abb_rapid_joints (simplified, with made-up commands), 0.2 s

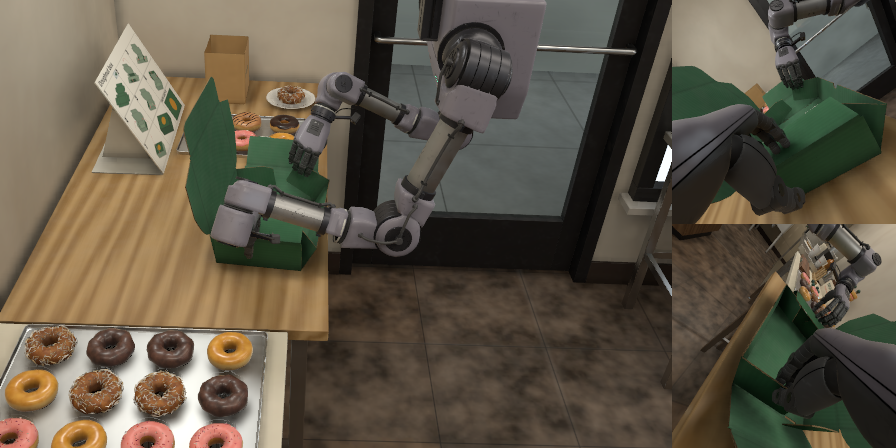R joints -16 -2 130 33 -90 -77, 347 -169 924, 29 -3 -96, 21 98 3, 0, tips 15 40 124, 21 52 124, 5 52 125, -11 50 122, -29 49 110. L joints 16 9 91 66 -101 -76, 462 149 928, -1 -33 -94, 3 94 -33, 54, tips 15 -12 124, 24 -81 126, 5 -82 125, -14 -82 122, -35 -82 109. Torso joints 559. Base. Camera 343 1507 1922, -4 -82 -57, -100 1 5
T_ROB_R: MoveAbsJ [-15.5,-1.9,130.4,33.0,-90.2,-76.9], v10, fine, tool0;
T_ROB_R: g_MoveTo 0.0;
T_ROB_R: Set_thumb [15.2,39.6,123.8];
T_ROB_R: Set_index [20.9,52.3,124.4];
T_ROB_R: Set_middle [5.0,51.5,125.1];
T_ROB_R: Set_ring [-11.0,50.1,122.3];
T_ROB_R: Set_little [-28.6,49.4,109.5];
T_ROB_L: MoveAbsJ [16.2,8.6,91.4,66.5,-101.1,-76.0], v10, fine, tool0;
T_ROB_L: g_MoveTo 54.4;
T_ROB_L: Set_thumb [14.9,-12.2,124.1];
T_ROB_L: Set_index [23.6,-81.1,125.5];
T_ROB_L: Set_middle [5.0,-82.2,125.3];
T_ROB_L: Set_ring [-13.9,-82.3,121.8];
T_ROB_L: Set_little [-35.5,-82.5,109.1];
Set_torso [559.1];
Set_base [0.0,0.0,0.0];

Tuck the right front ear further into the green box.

T_ROB_R: MoveAbsJ [-8.7,-1.7,125.0,34.4,-98.7,-74.5], v150, fine, tool0;
T_ROB_R: Set_thumb [17.2,54.9,117.8];
T_ROB_R: Set_index [20.9,46.7,122.3];
T_ROB_R: Set_middle [5.0,47.0,123.0];
T_ROB_R: Set_ring [-11.0,46.1,120.5];
T_ROB_R: Set_little [-28.2,49.5,109.5];
T_ROB_L: MoveAbsJ [16.2,8.5,91.3,66.3,-101.2,-76.0], v10, fine, tool0;
T_ROB_L: g_MoveTo 54.3;
T_ROB_L: Set_thumb [15.0,-12.1,124.1];
T_ROB_L: Set_index [23.5,-81.2,125.6];
T_ROB_L: Set_middle [5.0,-81.6,125.5];
T_ROB_L: Set_ring [-14.3,-82.9,121.7];
T_ROB_L: Set_little [-34.9,-82.5,109.1];
Set_base [0.1,0.0,0.0];
